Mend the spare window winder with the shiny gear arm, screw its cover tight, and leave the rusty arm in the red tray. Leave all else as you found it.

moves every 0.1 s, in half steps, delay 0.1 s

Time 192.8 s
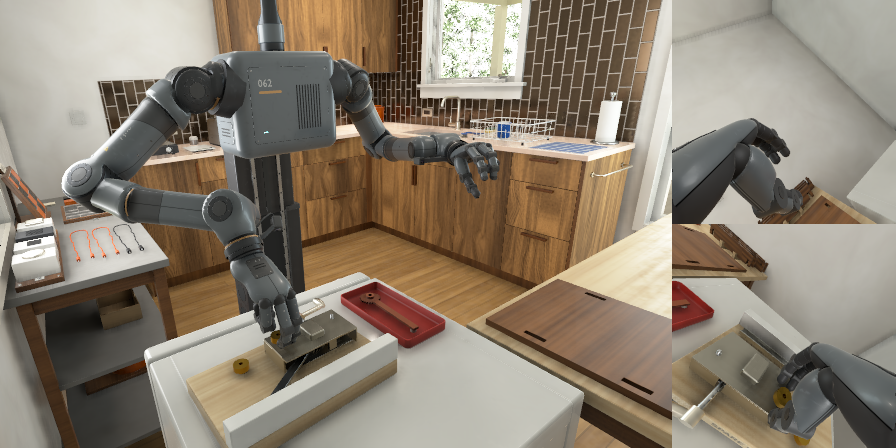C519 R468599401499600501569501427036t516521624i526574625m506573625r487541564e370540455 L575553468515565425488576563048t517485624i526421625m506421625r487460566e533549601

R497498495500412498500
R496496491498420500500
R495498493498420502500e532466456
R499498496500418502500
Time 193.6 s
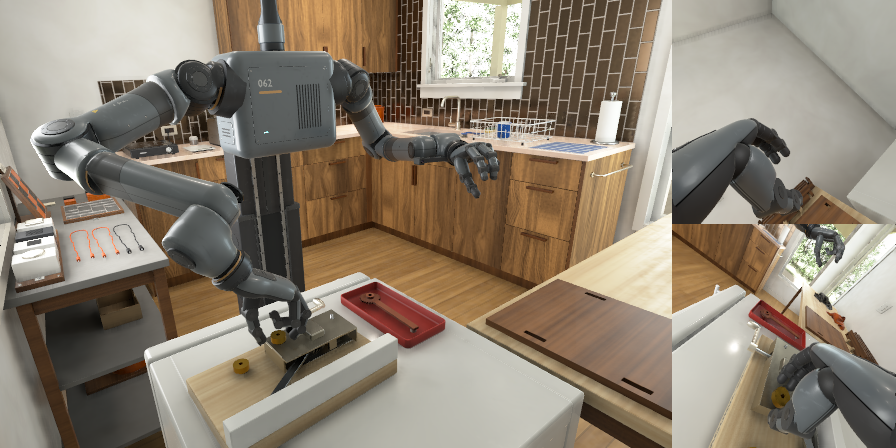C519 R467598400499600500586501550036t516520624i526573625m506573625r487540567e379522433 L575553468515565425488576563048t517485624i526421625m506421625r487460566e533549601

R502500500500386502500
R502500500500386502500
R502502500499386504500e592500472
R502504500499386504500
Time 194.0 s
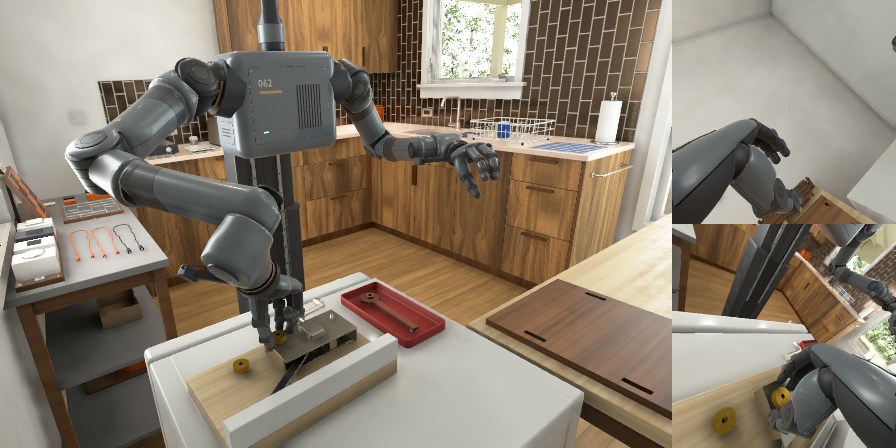C519 R467599400501600500521500598036t516520624i526573625m506573625r487540567e398527426 L576553468515565425488576564048t517485624i526421625m506421625r487460566e533549601

R502504500499390504500e567488483
R502502502500428502500
R500500500500472502500
hold
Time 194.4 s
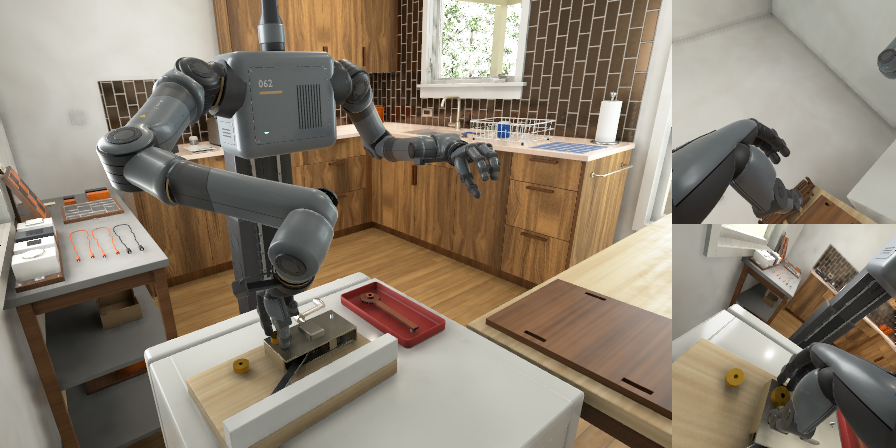C519 R468599400500600501450499587036t516520624i526573625m506573625r487540567e411525422 L576553468515565425487576563048t517485624i526421625m506421625r487460566e533549601

R498500500
hold
hold
R500500500500504500500t500505500i500495500m500495500
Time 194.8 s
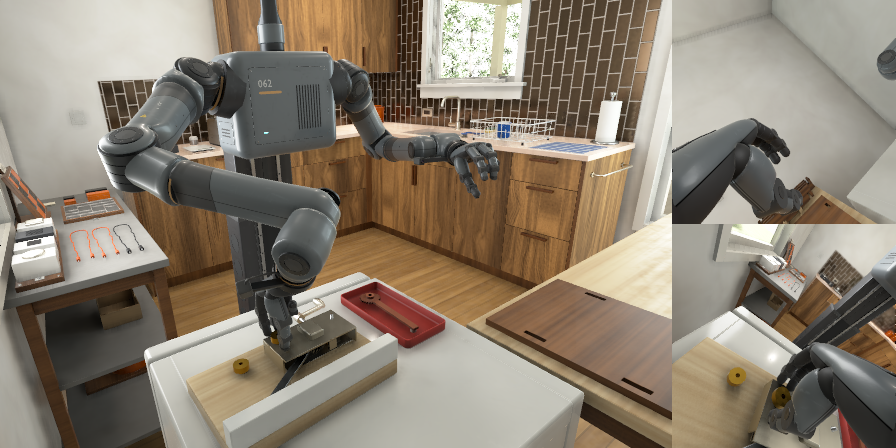C519 R467599400500600501450499586036t516520624i526573625m506573625r487540567e412525422 L575553468515565425488576563048t517485624i526421625m506421625r487460566e533549601

R498500498500506500500t500510500i499494500
R498500498500508500500t500505500m500495500
R498500498500508500500t500504500i500499500m500495500
R500500498500508500500t501500500i500498500m500497500
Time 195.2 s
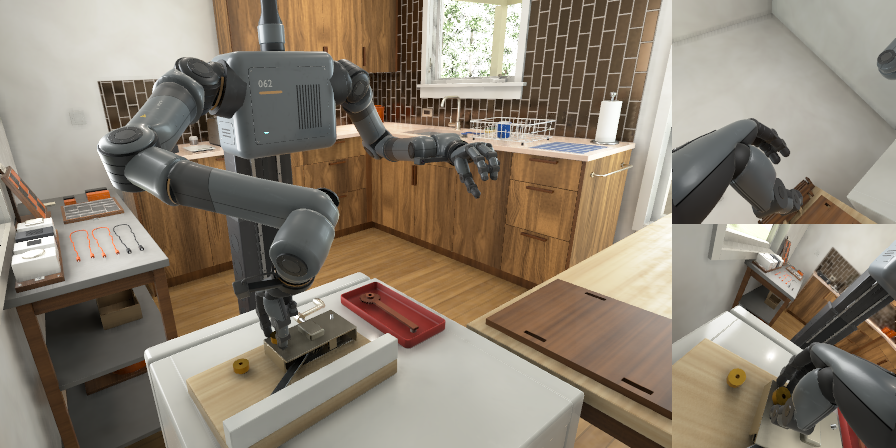C519 R467599399500600501453499588026t516526624i526570625m506568625r487540567e411525422 L576553468515565425488576563048t517485624i526421625m506421625r487460566e533549601

R500500498500508500500t501507499i500494499m500498499r500500499
R500500500500508500500m500499499r500500498
R500500500498516500500t501508498i500494499m500497499
R500500500500550498500t501508498i500496499m500496499r500501498
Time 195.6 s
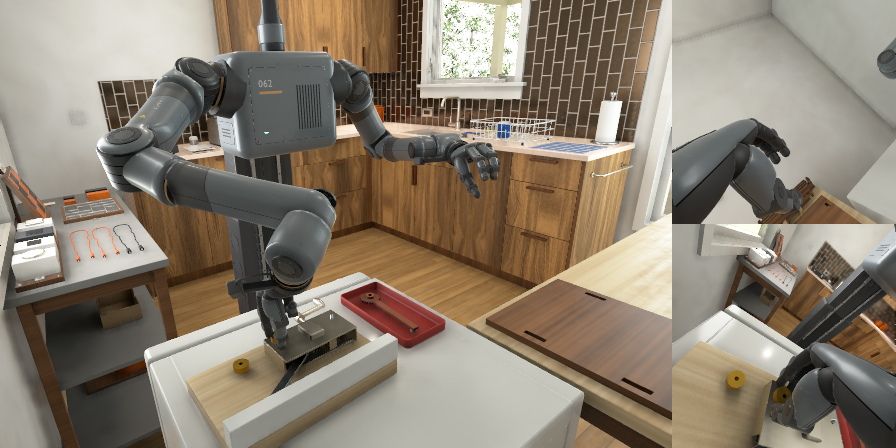C519 R467599399499600501459499591021t517528624i525565625m506566624r487540566e411525422 L576553468515565425488576563048t517485624i526421625m506421625r487460566e533549601

R500500502500586498500t501509498i500496499m500495499e451498508
R498500502500604498500t501509498i500495499m500494498
R500498500502606498500t501510497i500495499m500494498r500500499
R500498500502608498500t501512497i500494499m500493498
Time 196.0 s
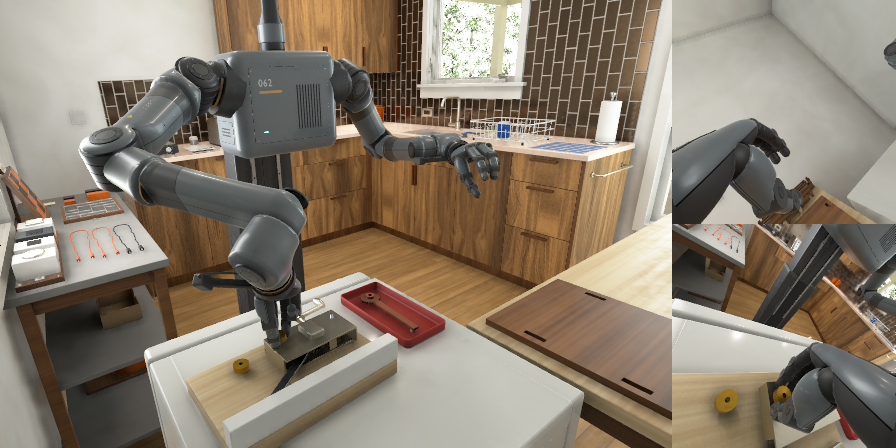C519 R467599399499600500511500599019t517530623i525564624m506565624r487541564e401525424 L576553468515565425488576563048t517485624i526421625m506421625r487460566e533549601

R500498500500606498500t501513496r500500499e410482530
R500496500501606496500t501513496i499493498m500492497r500500499
R500496500501606496500t501514496i499492498r500500498
R502496498500594498500t502515495i499492497m500491496
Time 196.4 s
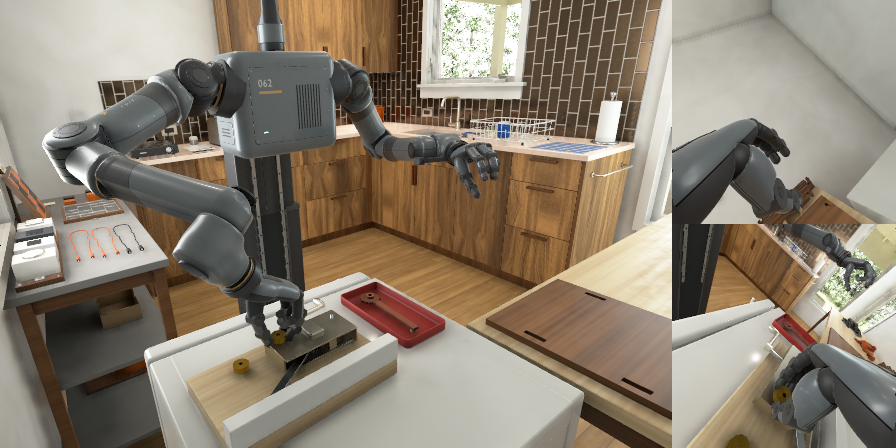C519 R467599400499600501585500553018t517530623i525564625m506565625r487541563e379520433 L576553468515565425488576563048t517485624i526421625m506421625r487460566e533549601

R502496498500584498500t502516495i499491497m500490496
R502496500498580498500t502517495r500501499
R505496503501578496500t502518494i499490497m500490496r500501498e462524543
R505496505501578496500t502519494e469572561
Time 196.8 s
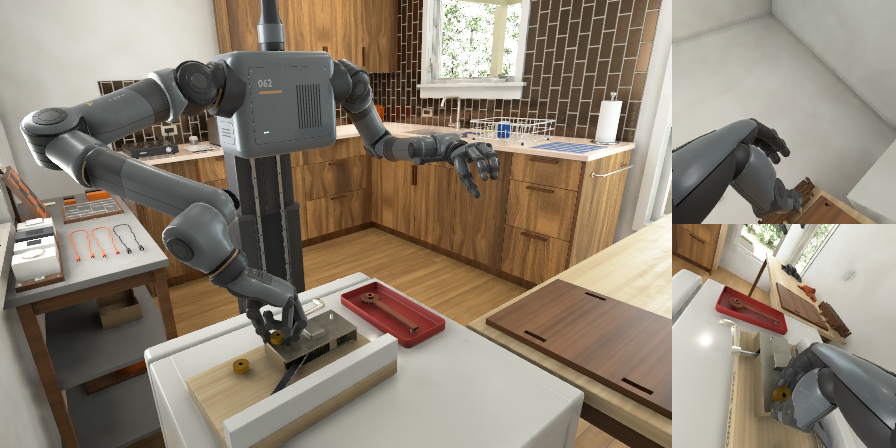C519 R467600400498600500600502492018t517530623i525564624m506565624r487541561e370519439 L576553468515565425488576563048t517485624i526421625m506421625r487460566e533549601

R503496505500584498500t502521493i499490497m500489496
R503496505500594498500t503522493r500500499
R504496503500604498500t504523493i499489497m500487495r500500499
R504498503500608500500t504523492i499489496r500501498
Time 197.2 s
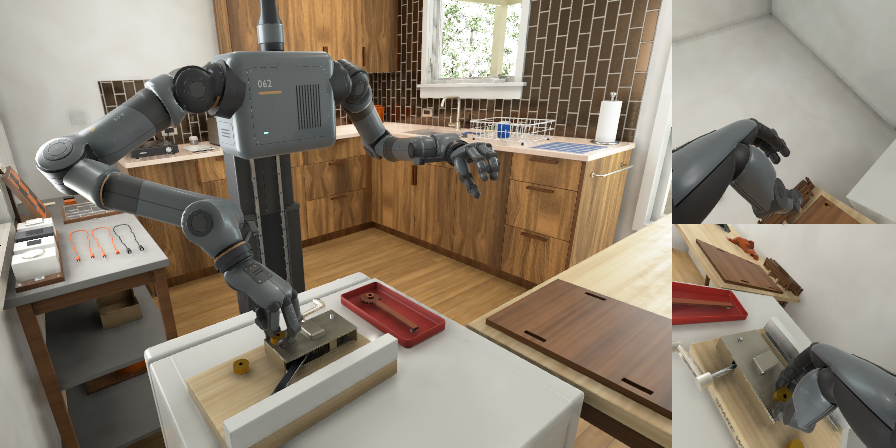C519 R467600400500600501574501433017t515531623i525563624m506565625r487542559e369540454 L575553468515565425488576564048t517485624i526421625m506421625r487460566e533549601

R502498500500608500500t504521493i499490497m500488495
R502498500500608500500t503515495i499492497m500491496r500501498
R502500500502610500500t503512497i500494498m500492497e605572524
R502500500502610500500t502510497i500495498m500494497
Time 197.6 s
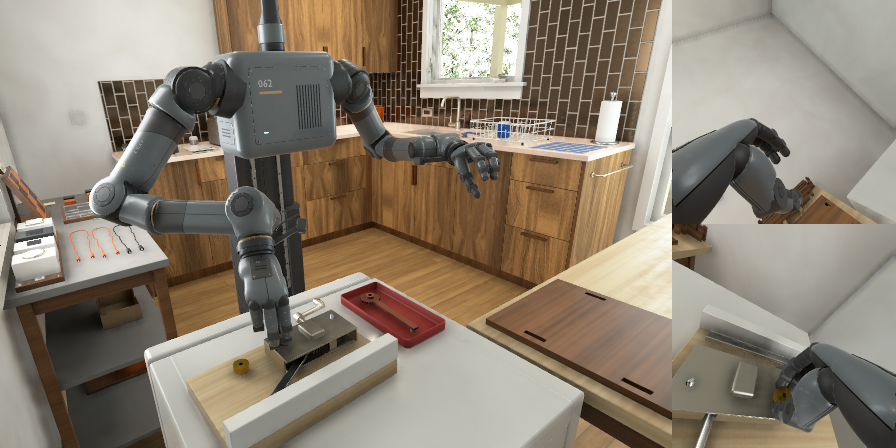C519 R468600400501600501514501401017t516531623i525564625m506565625r486543557e382556462 L576553468515565425488576564048t517485624i526421625m506421625r487460566e533549601

R502500502502584502500t502509497m500493497
R501500504502542502500t502511497
Rt502514496i499492498m500491497
Rt503522493i499488497m500487495
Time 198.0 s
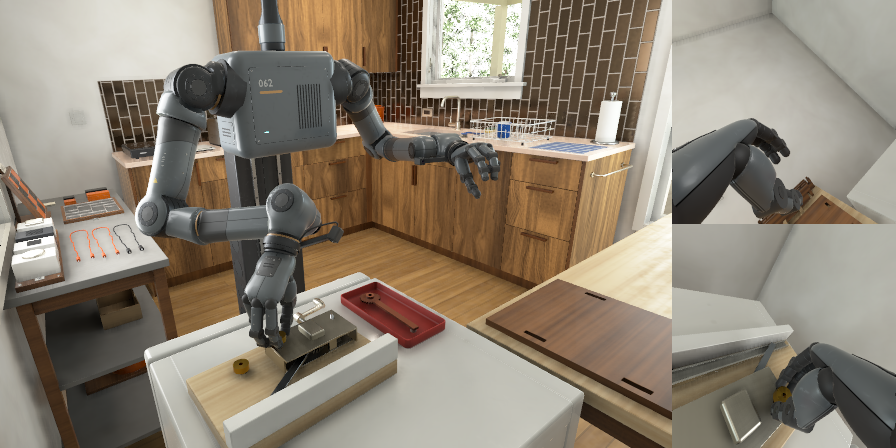C519 R468599400500600500456500410018t517530623i525564624m506565624r486543557e400564465 L576553468515565425488576564048t517485624i526421625m506421625r487460566e533549601

Rt503528489i499485495m500485493
R501498504500502502500t501514496i499493498m500492497
R499498504500506502500t500499500i500501500m500501500
R500498502502508500500t500498500m500501500
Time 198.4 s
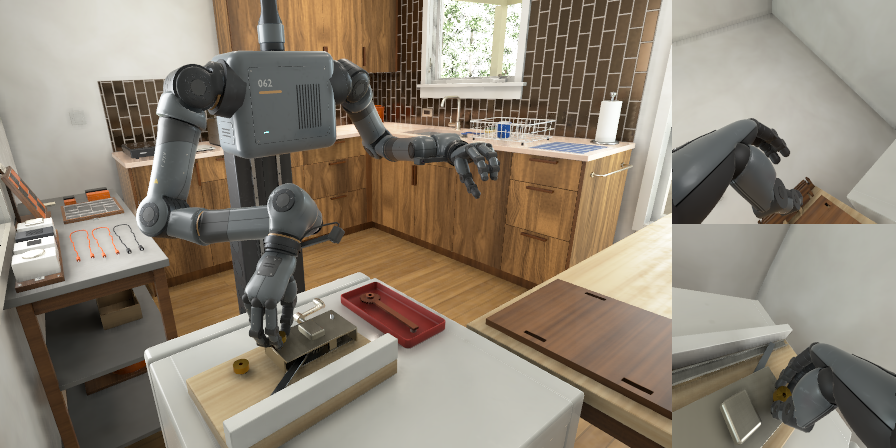C519 R468599400500600500455500411017t517531623i525564625m506565625r486543557e401565465 L576553468515565425488576564048t517485624i526421625m506421625r487460566e533549601

R500496502502508500500t500497500i500502500m500502500
R500496502500482500500t500498500i500502500m500502500
R500496502500436500500t500497500i500503500m500502500e424474490
R497496504500402502500t500493500i501506500m500506500r500499504
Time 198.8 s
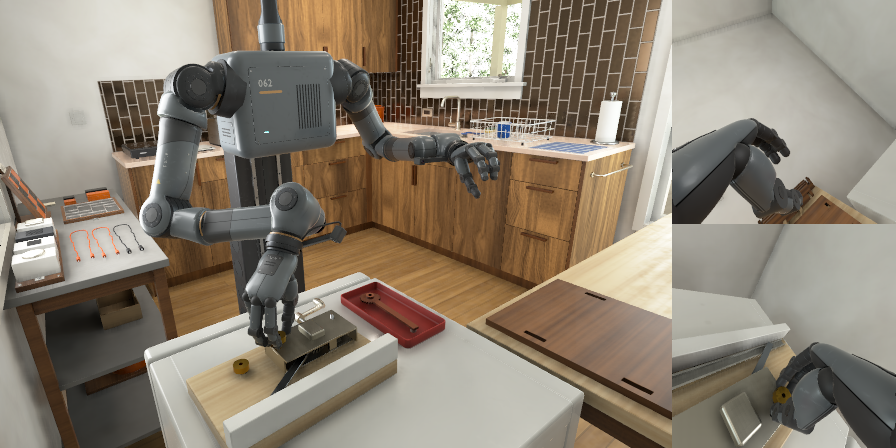C519 R469599400500600500457500410023t517528623i525567625m506568625r486543557e400564465 L576553468515565425488576563048t517485624i526421625m506421625r487460566e533549601

R497496504500392502500m500505500r500499505
R497498504500392500500r500499505e397426474
R500498502500392500500r500499505
R500498502500392500500r500499505
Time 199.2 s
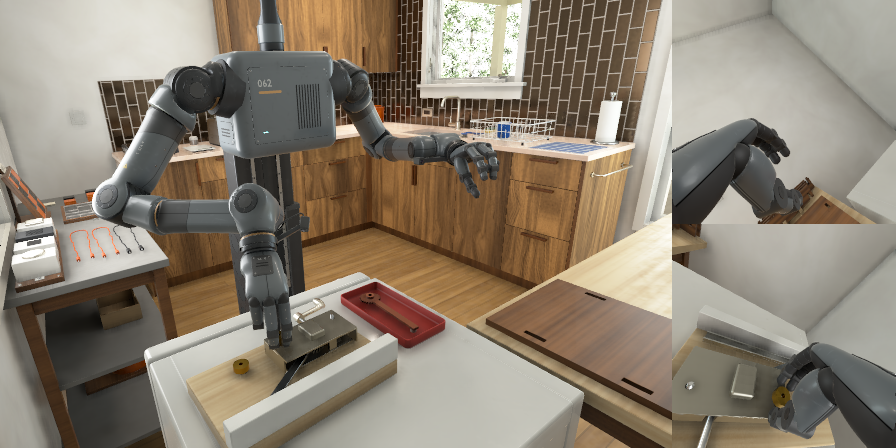C519 R468598400499600501530501405034t517522623i526572625m506573625r487542561e378552460 L575553468515565425488576563048t517485624i526421625m506421625r487460566e533549601

R502498500500392498500r500499504
R498498498498398498500
R497498495498412498500
R495498493500420500500
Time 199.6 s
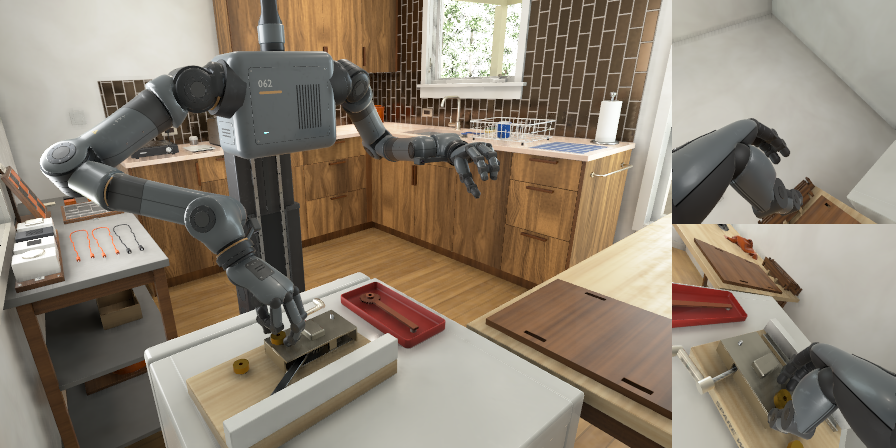C519 R468599401499600500589501455035t517521623i526573625m506574625r487541566e367530447 L576553468515565425488576563048t517485624i526421625m506421625r487460566e533549601

R496498491500422502500e529452451
R499498494500420502500e538494465
R500500498500414500500
R500500498500406500500
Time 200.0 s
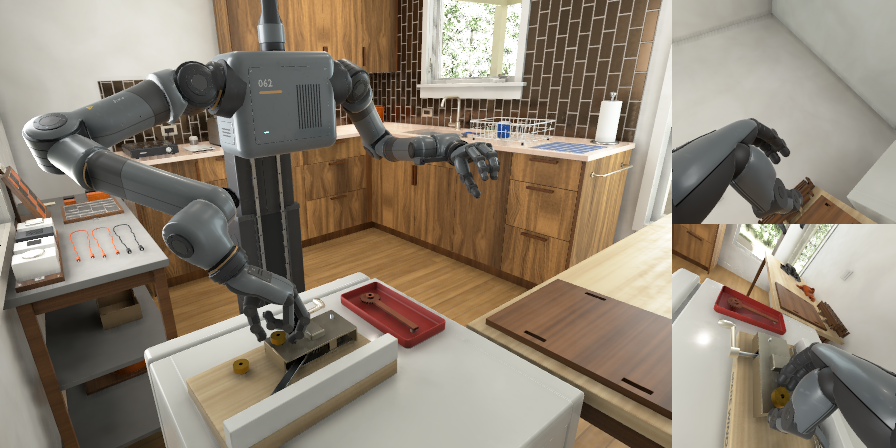C519 R467599400499600500599501513035t517521623i526573625m506574625r487541566e373519437 L576553468515565425488576563048t517485624i526421625m506421625r487460566e533549601

R502500498500396502500r500500501
R502500498502392502500
R502502500502390502500
R502504500500390502500
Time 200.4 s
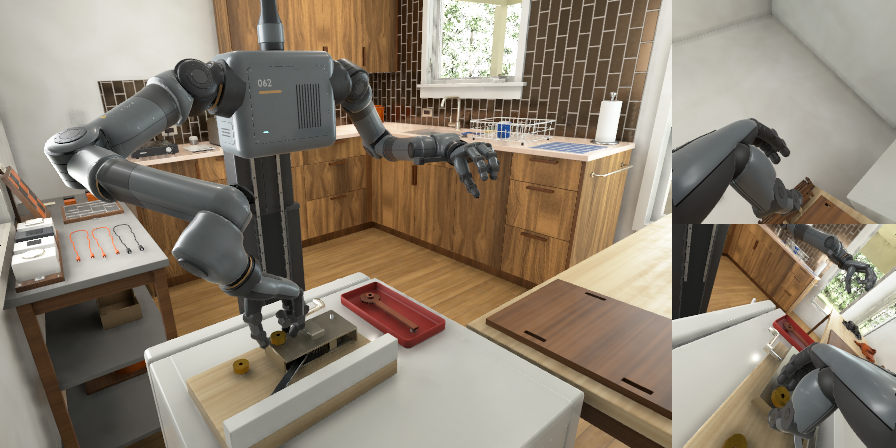C519 R467599399500600500564500577035t517521623i526573625m506573625r487541567e387525429 L575553468515565425488576563048t517485624i526421625m506421625r487460566e533549601

R502504500499406504500
R500502500499444504500
hold
hold
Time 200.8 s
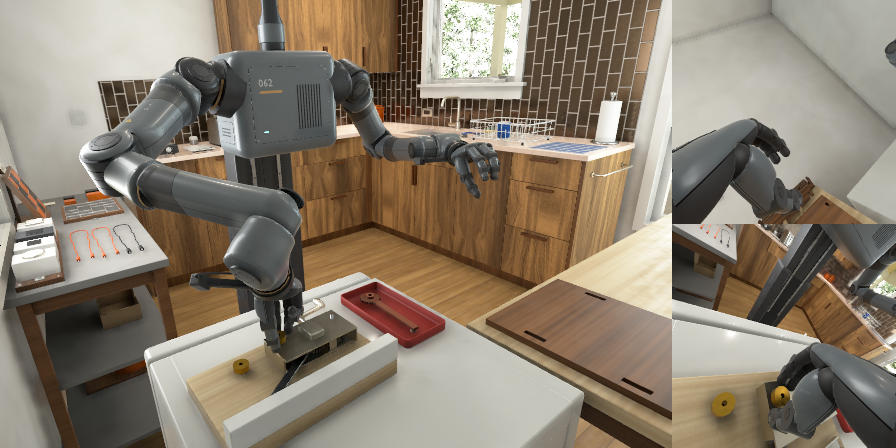C519 R468599399500600501505499600035t517521623i526573625m506573625r487541567e403527425 L576553468515565425487576563048t517485624i526421625m506421625r487460566e533549601

R500500500i500501500
R500500500t500503500i500496500m500495500
R500500500500504500500t500509500i499494500m500494500
R500500498500508500500t500504501
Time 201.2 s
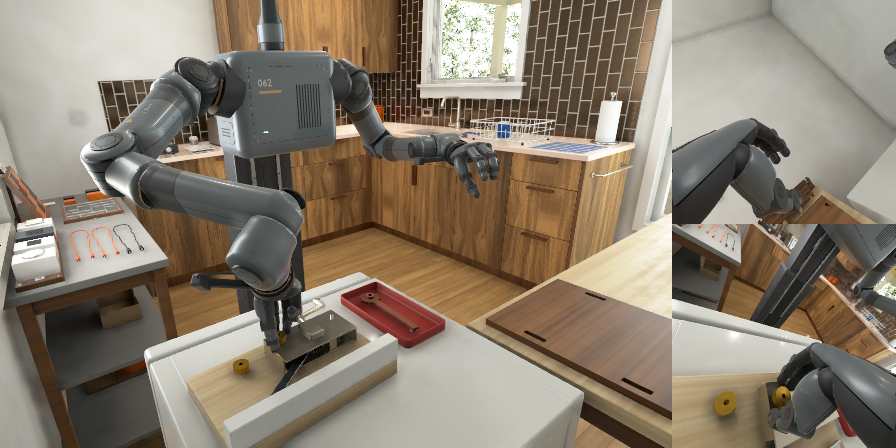C519 R467599399500600501504499600035t517521623i526572625m506573625r487541567e403527424 L575553468515565425488576563048t517485624i526421625m506421625r487460566e533549601

R498500498500508500500t500504501i499494500m500494500e494494499
R498500498500508500500t500503500i500495500m500495500e492494500
R498500498500508500500t500502499i500498499m500499499r500500499e492496500
R500500498500508498500t501507498i500496499m500497499r500500498
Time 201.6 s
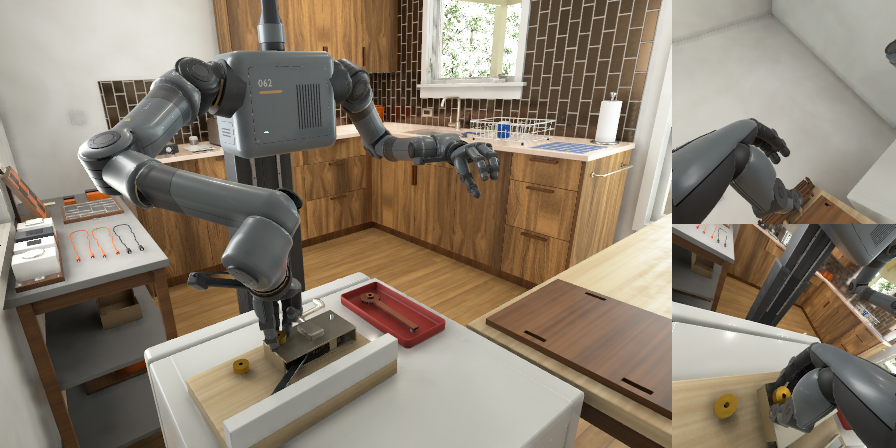C519 R467599399499600501510499600022t517527624i525566625m506566625r487541567e402527424 L576553468515565425488576563048t517485624i526421625m506421625r487460566e533549601

R500500498500508500500t501508498i500495499m500496498r500500497
R500500500500520500500t501509498i500494499m500495498r500500497
R500500500500554500500t501510498i499493498m500494498r500500497
R500500500500586498500t501511497i499492498m500494498r500500497
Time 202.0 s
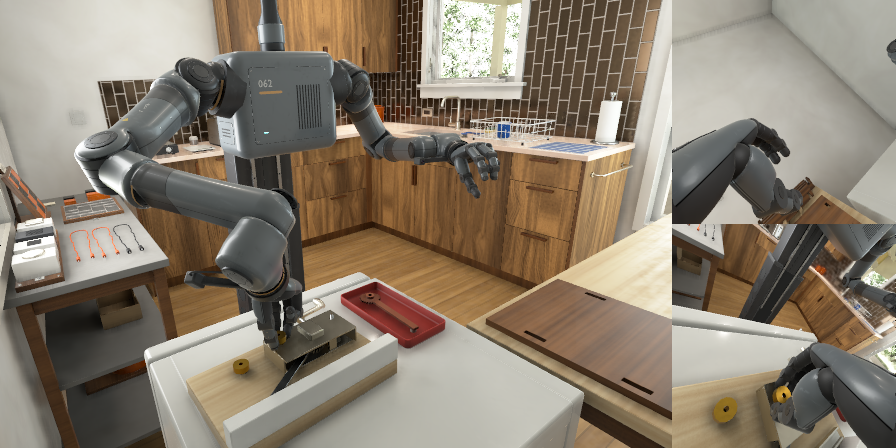C519 R467599399499600501525499597019t517529623i525565625m506565624r487541564e397526426 L576553468515565425488576563048t517485624i526421625m506421625r487460566e533549601

R498498500500600498500t501512497r500500497
R498498500500604498500r500500497e413478535
R500498500500600498500t502512497m500494498r500500497
R500498498500598498500
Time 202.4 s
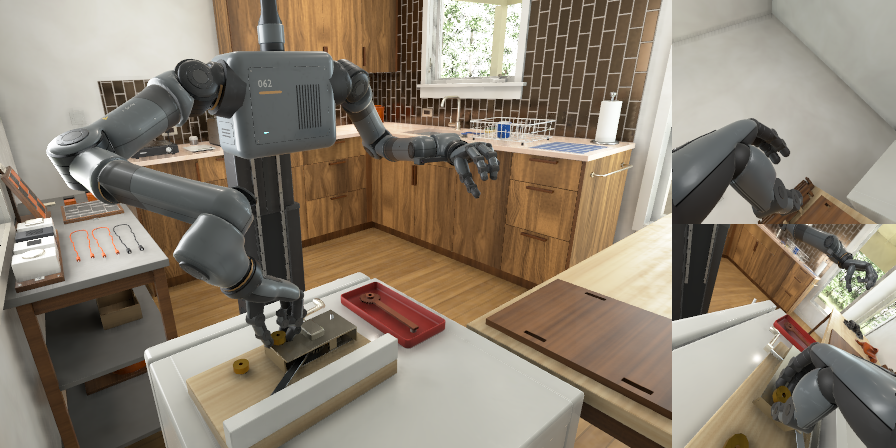C519 R467599400499600501578500563019t516530623i525565625m506564624r487541561e383524431 L575553468515565425488576563048t517485624i526421625m506421625r487460566e533549601

R500498500499594496500r500501498
R502498502499586496500e451494537
R502498502501582496500t502510497m500495498r500501498e462526545
R504498503502582498500t502509498i499493498m500496498r500501498
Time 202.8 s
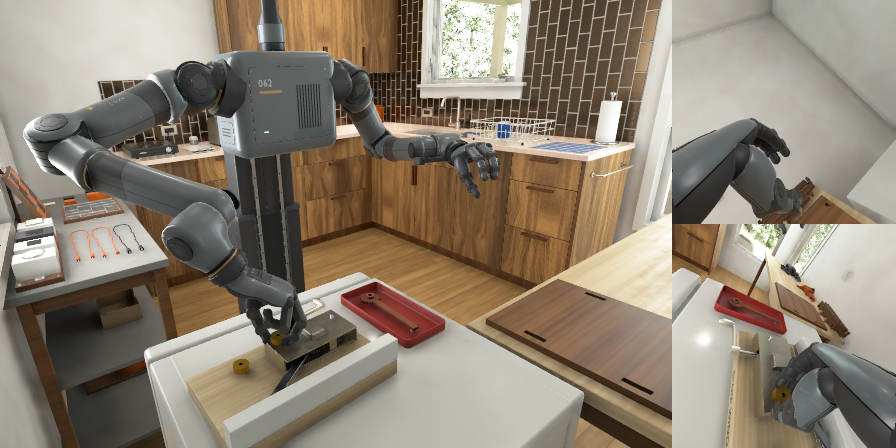C519 R467600400499600500600501498018t516530623i525565625m506564624r487541558e371520439 L576553468515565425488576563048t517485624i526421625m506421625r487460566e533549601

R505498505502584498500m500495498
R504498503500592498500t502512497i499492498
R502498502500600498500r500501500
R502498502500604500500
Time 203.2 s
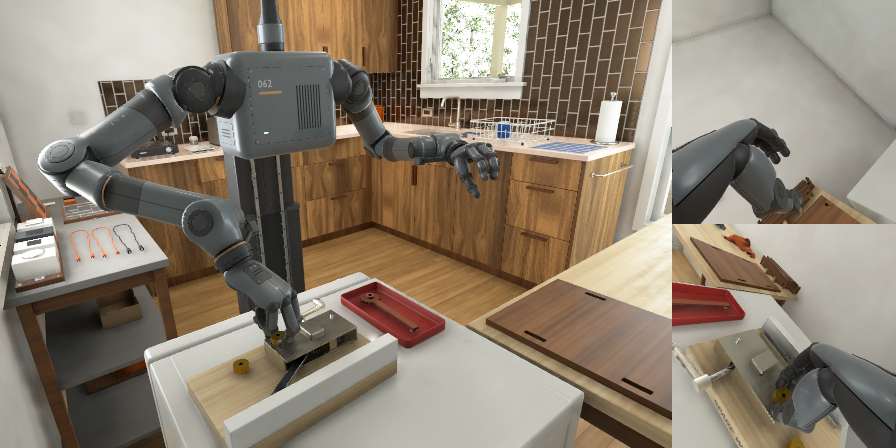C519 R467600400500600501579501439019t516529624i525564625m506564624r486542556e368535451 L575553468515565425488576564048t517485624i526421625m506421625r487460566e533549601

R502498500500606500500t504513497m500494498
R500500498500604502500
R498502498500602502500t503511497i500495498m500492497
R498502500500604500500e607554514
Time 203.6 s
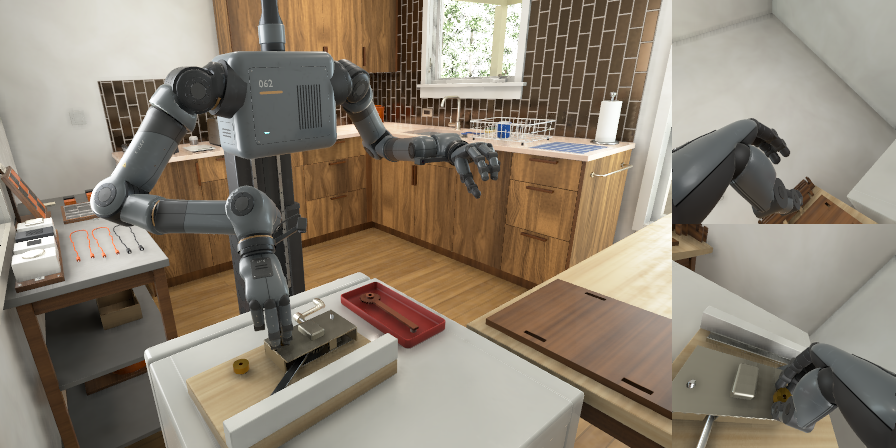C519 R468599400500600501514501401018t516530623i525562625m506566625r486543556e382556462 L576553468515565425488576563048t517485624i526421625m506421625r487460566e533549601

R498502500502588500500t504509497i500497498
R498502502502550502500t505511497i500496498
Rt505512497i500496499
Rt501510497m500491497
